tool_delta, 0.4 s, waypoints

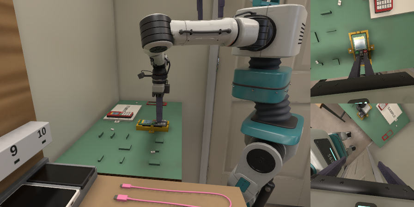R 263 -116 1026, 10 99 6, -47 -1 88, 128. L 19 338 843, 0 100 0, 14 0 99, 14. Base. Camera 388, 0 30 95, 100 0 0

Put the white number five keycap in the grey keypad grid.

L501500503500500501498 B500500500
